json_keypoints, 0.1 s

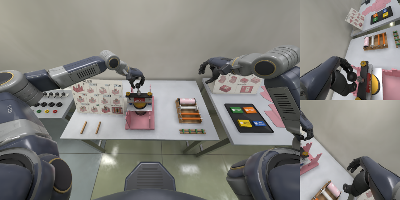R 502 -271 1192, 25 7 -97, 93 25 26, 43, tips 14 18 125, 24 75 125, 6 76 125, -10 40 66, -21 39 60. L 569 78 1070, 2 2 -100, -63 78 0, 35, tips 15 -22 124, 24 -72 125, 6 -72 125, -10 -40 64, -22 -39 58. Base. Head 0 52. Camera 109 -1 1510, 61 0 -79, 0 -100 0
{"right": {"points": [472.4, -279.2, 1308.4, 472.9, -278.5, 1184.4, 531.5, -263.1, 1200.5], "thumb": [14.5, 17.9, 124.5], "index": [24.2, 75.4, 125.2], "middle": [6.2, 75.8, 125.4], "ring": [-9.7, 40.2, 65.9], "little": [-20.9, 38.8, 59.7]}, "left": {"points": [566.3, 75.3, 1190.1, 552.0, 99.5, 1070.2, 586.6, 56.4, 1070.1], "thumb": [14.9, -21.8, 123.9], "index": [23.7, -71.9, 125.1], "middle": [6.0, -72.3, 125.2], "ring": [-10.0, -40.0, 63.6], "little": [-21.5, -39.0, 57.6]}, "base": [0.0, 0.0, 0.000], "head": [0.000, 0.908]}

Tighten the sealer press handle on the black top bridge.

{"right": {"points": [472.5, -279.0, 1308.6, 472.7, -278.4, 1184.6, 531.7, -262.9, 1200.8], "thumb": [14.6, 18.0, 124.6], "index": [24.0, 76.3, 125.2], "middle": [6.2, 75.7, 125.5], "ring": [-9.8, 40.2, 65.5], "little": [-20.6, 38.7, 59.7]}, "left": {"points": [567.5, 74.2, 1190.5, 546.0, 93.0, 1070.6, 592.8, 62.4, 1070.4], "thumb": [14.7, -21.6, 123.9], "index": [23.6, -71.4, 124.8], "middle": [5.9, -72.4, 125.3], "ring": [-10.0, -40.0, 65.1], "little": [-21.5, -39.0, 59.6]}, "base": [0.0, -0.2, 0.000], "head": [-0.003, 0.906]}
